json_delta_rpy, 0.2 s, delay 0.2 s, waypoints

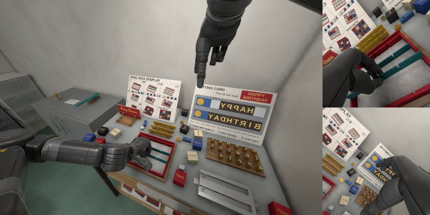R 437 -3 439, 0 0 -100, 100 0 0, 96, tips 15 -12 123, 24 105 124, 6 106 125, -10 40 66, -21 39 59. L 393 183 45, 16 -3 -99, -98 14 -16, 0, tips 15 -39 124, 24 -53 125, 7 -53 125, -10 -42 57, -22 -42 51. Base. Head 15 31. Camera 115 25 544, 79 22 -58, 26 -97 -2

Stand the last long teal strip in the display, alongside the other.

{"right": {"position": {"x": 0.1, "y": 0.4, "z": 0.1}, "rotation": {"roll": -0.2, "pitch": 0.0, "yaw": 0.0}, "thumb": {"thumb_x": -0.1, "thumb_y": 0.3, "thumb_z": 0.1}, "index": {"index_x": -0.6, "index_y": 0.2, "index_z": -0.1}, "middle": {"middle_x": -0.2, "middle_y": 0.0, "middle_z": 0.0}, "ring": {"ring_x": -0.3, "ring_y": -0.7, "ring_z": 0.7}, "little": {"little_x": 0.5, "little_y": 0.3, "little_z": 0.2}}, "left": {"position": {"x": -2.1, "y": 0.9, "z": -2.3}, "thumb": {"thumb_x": 0.9, "thumb_y": -10.0, "thumb_z": -3.4}, "index": {"index_x": -1.4, "index_y": 4.3, "index_z": -1.6}, "middle": {"middle_x": -0.9, "middle_y": 3.4, "middle_z": -2.2}, "ring": {"ring_x": -0.4, "ring_y": 0.5, "ring_z": 0.5}, "little": {"little_x": 0.4, "little_y": 0.0, "little_z": -0.1}}, "head": {"pan": -0.7, "tilt": 0.1}}
